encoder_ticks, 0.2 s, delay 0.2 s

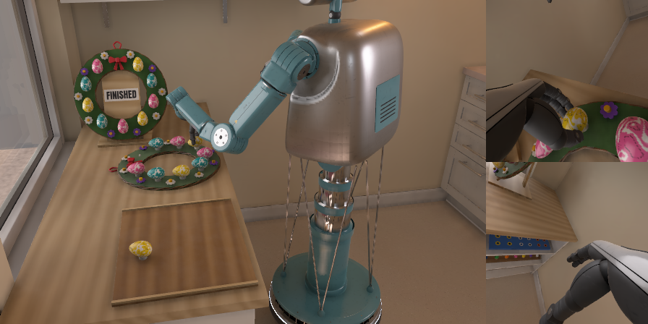R joints 29 17 -14 133 13 -115 24, 442 -203 202, 0 0 -100, 100 0 0, 96, tips 15 -12 123, 21 106 124, 4 106 125. L joints 31 23 -11 89 56 -86 -50, 504 216 64, 0 0 -100, -43 90 0, 34, tips 15 -20 124, 24 -72 125, 6 -67 125. Torso joints 333. Base. Camera -621 1267 719, 58 -69 -44, -77 -64 -1
2383,2236,1883,3566,2200,738,2322,96,15,-12,123,21,106,124,4,106,125,2405,2308,1920,3060,2686,1068,1481,34,15,-20,124,24,-72,125,6,-67,125,333,0,0,2048

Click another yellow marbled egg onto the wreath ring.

2383,2236,1883,3566,2200,739,2321,96,15,-12,123,21,106,124,4,106,125,2399,2303,1915,3034,2683,1089,1458,20,19,-50,115,22,-57,122,6,-52,119,333,0,0,2048
